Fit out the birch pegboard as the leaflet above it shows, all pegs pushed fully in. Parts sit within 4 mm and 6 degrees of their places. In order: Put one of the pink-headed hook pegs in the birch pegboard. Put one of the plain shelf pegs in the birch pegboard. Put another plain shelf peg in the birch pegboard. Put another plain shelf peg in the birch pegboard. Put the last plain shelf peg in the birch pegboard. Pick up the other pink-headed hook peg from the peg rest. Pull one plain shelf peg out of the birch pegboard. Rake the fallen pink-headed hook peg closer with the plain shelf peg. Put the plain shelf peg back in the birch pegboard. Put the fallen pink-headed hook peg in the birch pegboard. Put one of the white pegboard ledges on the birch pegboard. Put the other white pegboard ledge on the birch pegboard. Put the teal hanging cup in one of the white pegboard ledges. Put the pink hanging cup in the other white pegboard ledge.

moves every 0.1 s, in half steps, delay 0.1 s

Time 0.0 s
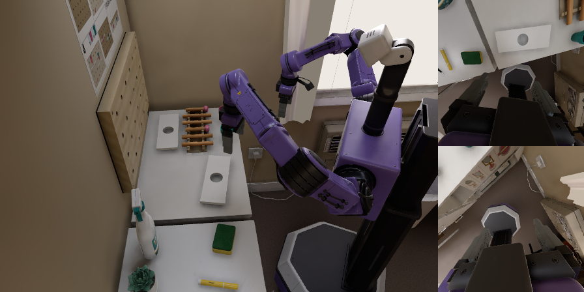C543 R567704526500600500540500592094e639650568 L510679446500600500540500592094e546637372

hold
R500496500 L500496500
R500488500e500488500 L500488500e500488500
R500474500e500474500 L500474500e500474500
R500458500e500458500 L500458500e500458500
R500444500e502448499 L502444499e503448501
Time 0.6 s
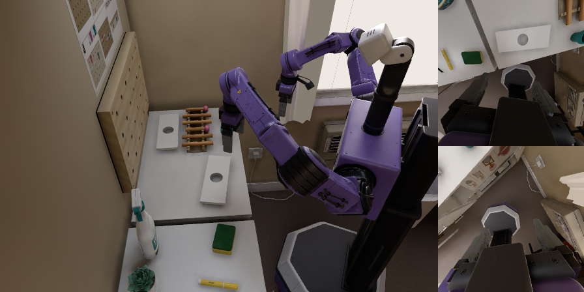C543 R567702526500600500540500592094e639646568 L510677446500600500540500592094e546633372

R500434500e501442497 L502434499e503442503
R500436500e501442497 L500436500e503442501
R502442499e500444500 L500442500e501444502
R500446500e500446500 L500446500e500446500
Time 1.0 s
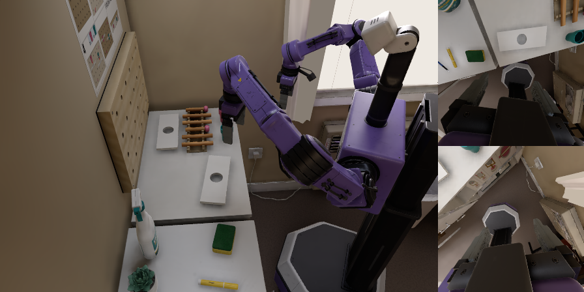C543 R567693526500600500540500592094e639639568 L510668446500600500540500592094e547626372

R500446500e500446500 L500448500e500446500
R500444500e500444500 L500446500e500446500
R500444500e500444500 L500444500e500444500
R500446500e500444500 L500444500e500444500
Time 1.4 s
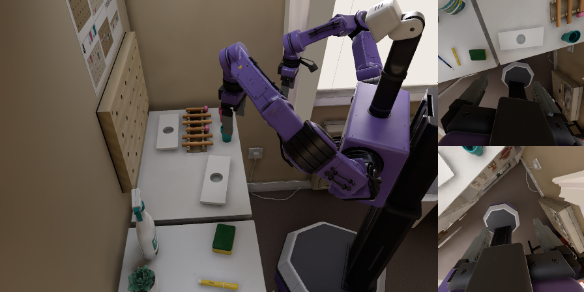C543 R567682526500600500540500592094e639628568 L510658446500600500540500592094e547615372

R500448500e500446500 L500446500e500446500
R500450500e500448500 L500448500e500448500
R500448500e500448500 L500450500e500448500
R500446500e500448500 L500448500e500448500
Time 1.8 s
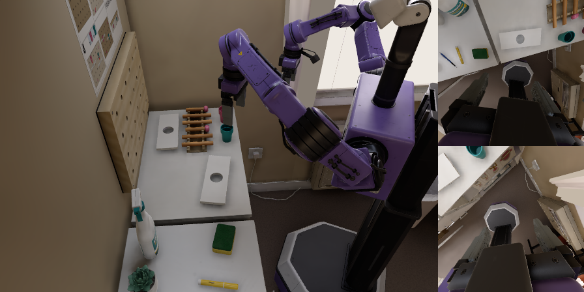C543 R567674526500600500540500592094e639619568 L510649446500600500540500592094e547606372

R500446500e500448500 L500448500e500448500
R502450499e500450500 L500450500e499450498
R502460499e499452503 L500458500e497452497
R500474500e497464503 L500472500e496464495
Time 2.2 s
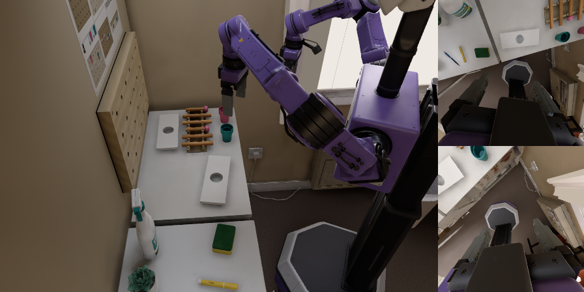C543 R567666526500600500540500592094e639613568 L510641446500600500540500592094e547600372

hold
hold
R500498500
hold
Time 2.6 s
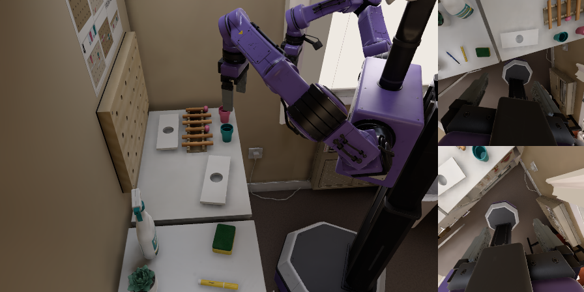C543 R567663526500600500540500592094e639608568 L510638447500600500540500592094e546595372

hold
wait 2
B500500506
B500500518
L501500497 B500500534
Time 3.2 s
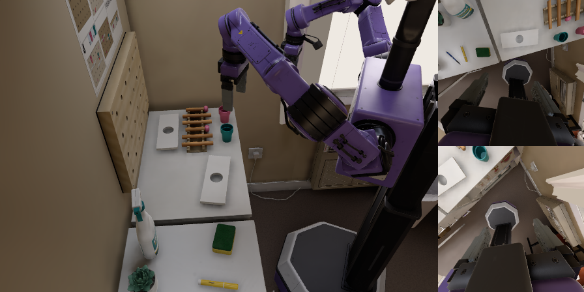C543 R566663526500600500539500592094e639608568 L510638446500600500539500592094e546595371

R498498496 B500500548
L500500494 B500500559
B500500568
R499500498 B500500575
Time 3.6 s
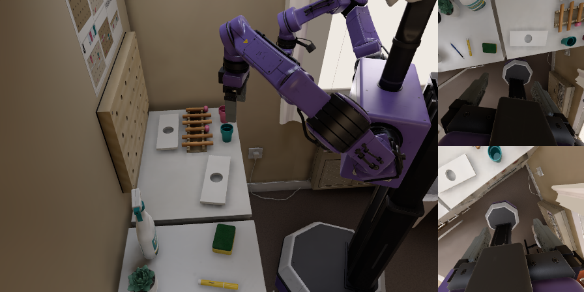C543 R557663517500600500528500596094e623608568 L510638431500600500528500596094e556595361

R500500498 L500498498 B500500578
B500500579
B500500576
L502500500 B500500571
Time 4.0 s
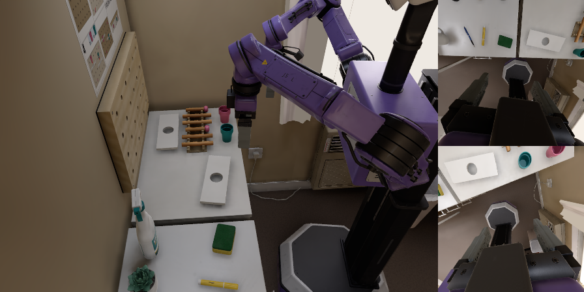C543 R542663498500600500506500600094e596608562 L516638404500600500506500600094e576595346

B500500563
B500500552
B500500540
R500500504 B500500525
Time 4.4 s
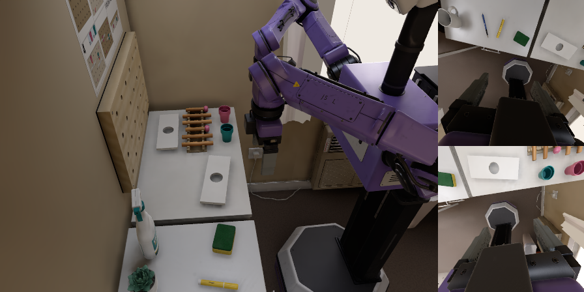C543 R534663480500600500488500599094e575608554 L525638383500600500488500599094e595595337

L497500504 B501500511
R501500504 B509500502
B524500499
R496502501 B541500499
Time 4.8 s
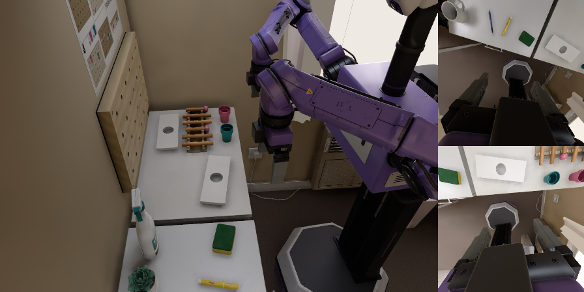C543 R532662476500600500483500599094e569608551 L528637378500600500483500599094e598595336

B551500500
B553500500
B547500500
B534500500
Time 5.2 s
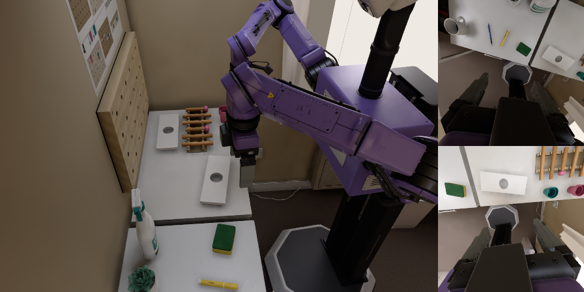C543 R512663473500600500483500599094e550608548 L507638375500600500483500599094e580595332

B517500499
B504500491
B499500476
L504496503 B499500462
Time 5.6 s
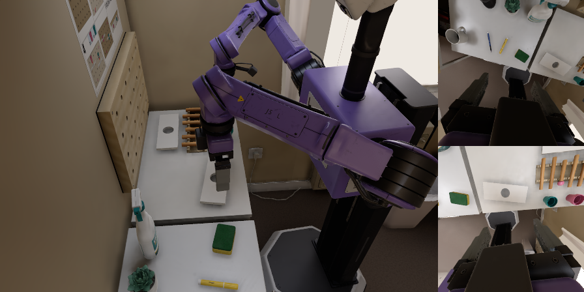C543 R504663473500600500485500599094e544608548 L498638375500600500485500599094e568595332

R498500504 L495500505 B500500461
B500500475
hold
R502498494 L504500494
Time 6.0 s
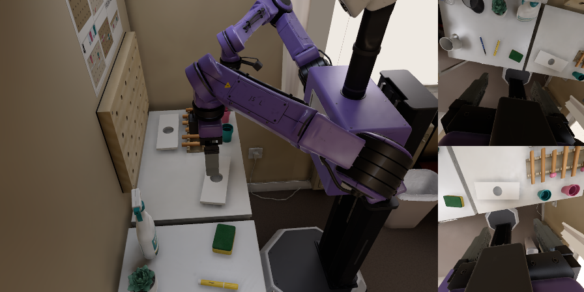C543 R508663482500600500493500600094e553608552 L493638386500600500493500600094e560595335

hold
R500500498 L502500496
hold
hold
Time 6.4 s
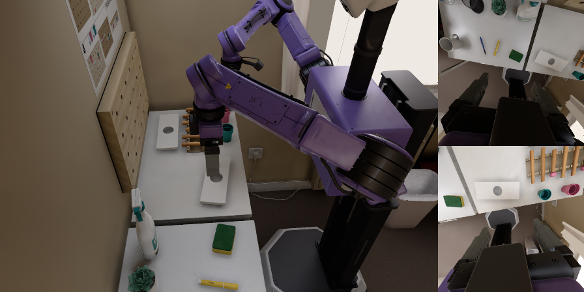C543 R508662481500600500493500600094e553608552 L494638384500600500493500600094e560595335

hold
hold
hold
hold
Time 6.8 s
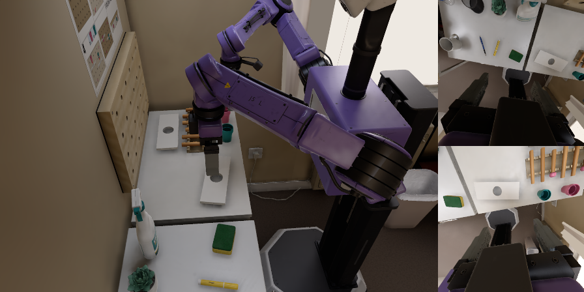C543 R508662481500600500493500600094e553608552 L494638385500600500493500600094e560595335

hold
R493512512500500502500
R485526521500500504500
R474548541500500508500
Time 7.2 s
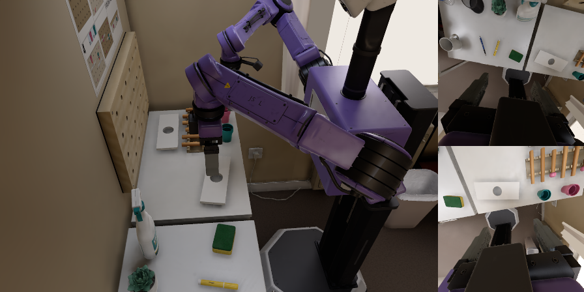C543 R508663482500600500493500600094e553608552 L494638385500600500493500600094e560595335

R463564556499500512460
R454580570499500516460
R448590579499500518460
R446596583499500518481
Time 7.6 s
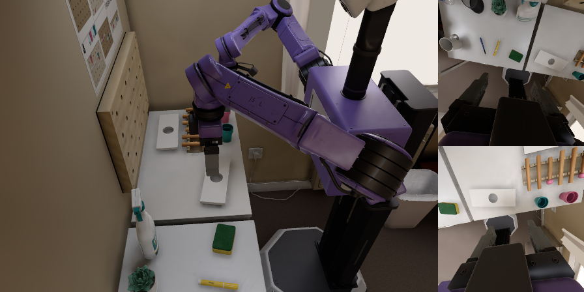C543 R502672490494600500493500600056e555616558 L494638385500600500493500600094e560595335

R443596585499500518500
R443598585499500520500
R443598585499500520500
R445598585499502520500
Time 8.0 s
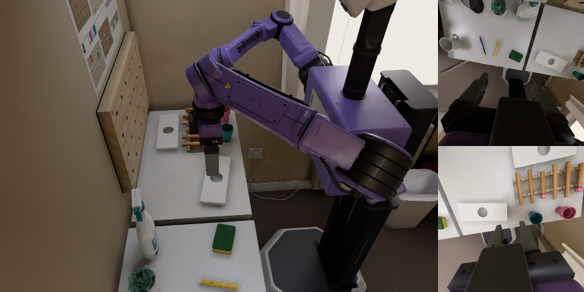C543 R493688503484599499493500600037e559630565 L494638385500600500493500600094e560595335

R443598585499502520500
R443598585499500520500
R443598585501500520500
R443598585501500520500
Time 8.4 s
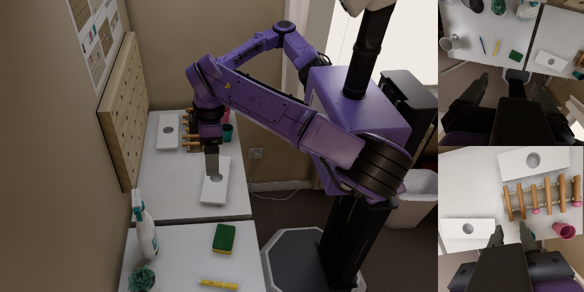C543 R484704517474597498494501600037e565641569 L494638385500600500493500600094e560595335

R446596583501500520500
R450592577499500520500
R456580568499500518500
R465564552499500514500
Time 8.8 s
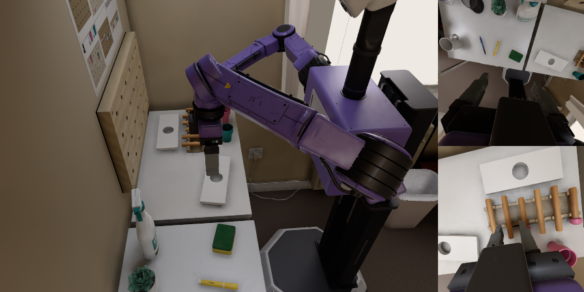C543 R475722532463593497494500600037e566645569 L494638385500600500493500600094e560595335

R474546539499500510500
R485526523
hold
hold
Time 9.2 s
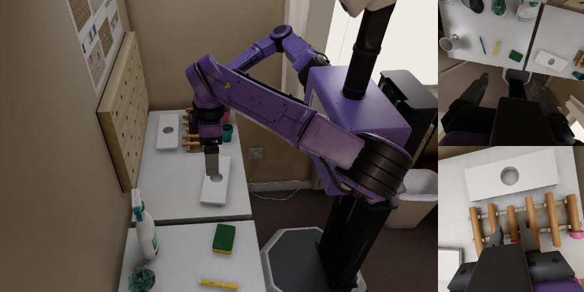C543 R471730539458591497494500600037e564645569 L494638385500600500493500600094e560595335

hold
hold
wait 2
R498512500
R498528500e484502497
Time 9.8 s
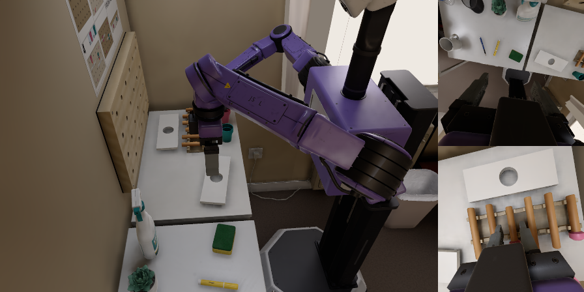C543 R471730539458591497494500600037e564645569 L494638385500600500493500600094e560595335

R500546500502502500500
R500554498
R500548498
R500538500
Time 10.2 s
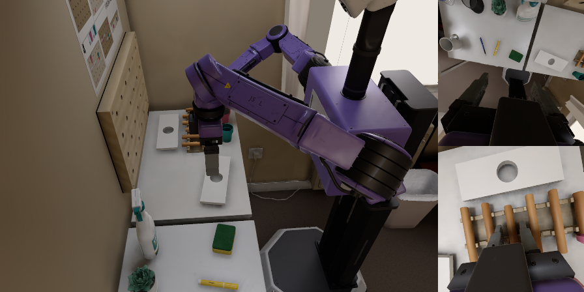C543 R470738539458591498495499600037e559644567 L494638385500600500493500600094e560595335

R502522500
R502512500
hold
R500500500
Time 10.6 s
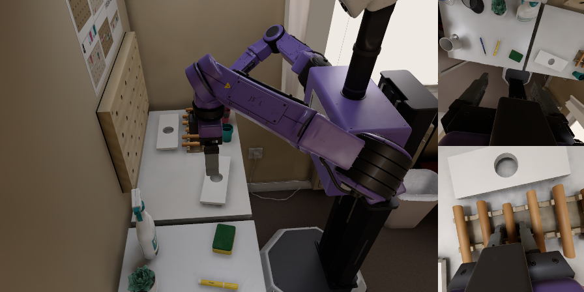C543 R470741539458591498494499600037e558644567 L494638385500600500493500600094e560595335

hold
hold
R500500500500500500463
hold
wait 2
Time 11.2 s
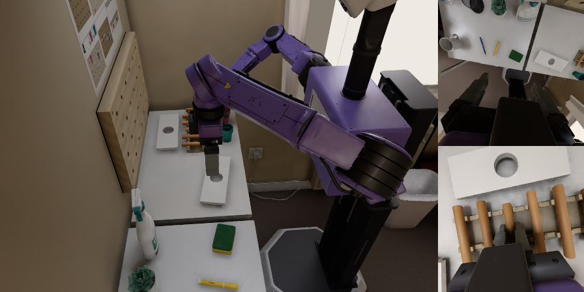C543 R470741539458591498494499600018e558644567 L494638385500600500493500600094e560595335

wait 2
R500482500
R498464496
R487442475
R475432451
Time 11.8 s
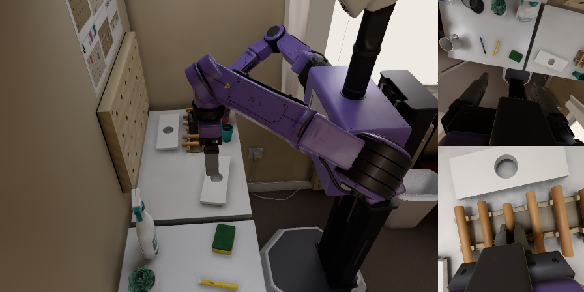C543 R470739539458591498495499600018e559644567 L494638385500600500493500600094e560595335

R460430420
R449436397
R446446381500498500500
R442454375e407454437
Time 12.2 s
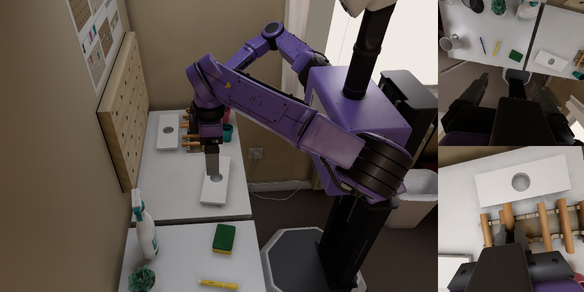C543 R464727526458591498495499600018e549637562 L494638385500600500493500600094e560595335

R445462371e410460429
R447468369e410472421
R445470367
R445472367
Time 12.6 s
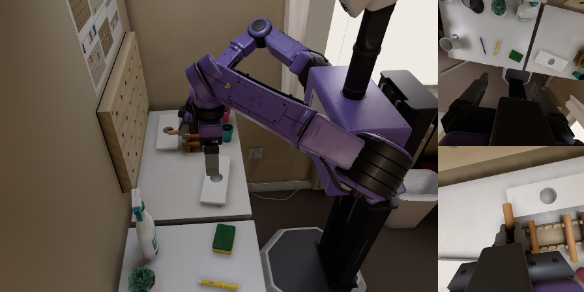C543 R455721508458591498494499600018e537632553 L494638385500600500493500600094e560595335

R443472369
R443472371
R444476381498500500500e443500403
R447478393e452512413
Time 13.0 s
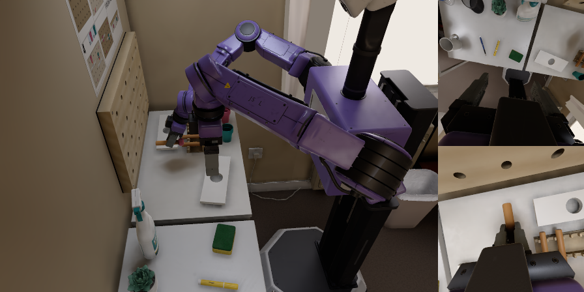C543 R445717486458591498494499600018e524628537 L494638385500600500493500600094e560595335

R456484420e466512430
R467488442e477508447
R482492469e487506471
Re495502488
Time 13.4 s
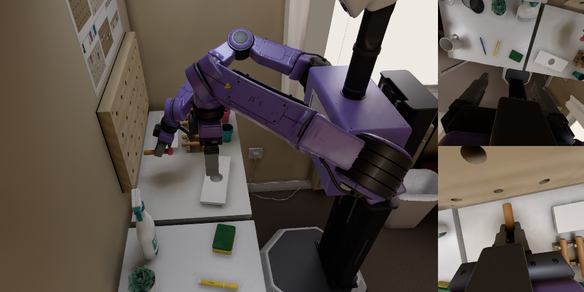C543 R437714471458591498494500600018e517630524 L494638385500600500493500600094e560595335

R498498496
R500500500
hold
hold
